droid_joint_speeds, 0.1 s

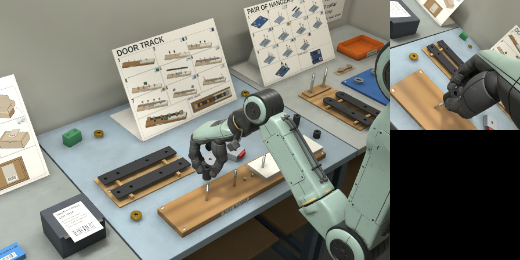R joints -10 -3 129 9 -90 -12, 494 125 987, 1 0 -100, 91 42 1, 14, tips 20 39 148, 31 72 150, 8 72 150, -13 52 67. Torso joints 736. Base. Camera -362 664 1812, 71 -41 -57, -48 -88 4

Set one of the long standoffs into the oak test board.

[-0.01, -0.02, 0.04, -0.01, 0.00, 0.01, 1.00, 0.000, 0.000, 0.000, 0.000, 0.000, 0.000, 0.000, 0.000, 0.000, 0.000, 0.000, 0.000, 0.000, 0.000, 0.000, 0.00]
